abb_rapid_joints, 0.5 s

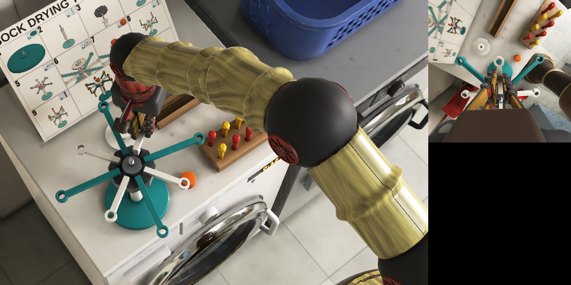R joints 6 28 29 75 0 49 63, 684 -66 250, -1 0 -100, -93 -36 1, 11. Torso joints 410. Base. Camera 253 343 1496, 22 -35 -91, -78 -62 5
MoveAbsJ [5.8,28.1,28.9,74.5,-0.1,48.5,63.1], vmax, fine, tool0;
g_MoveTo 10.8;
Set_torso [409.6];
Set_base [0.0,0.0,0.0];

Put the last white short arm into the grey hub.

MoveAbsJ [6.1,28.1,29.1,74.7,0.2,48.1,63.7], vmax, fine, tool0;
g_MoveTo 0.0;
Set_base [0.2,0.0,0.0];
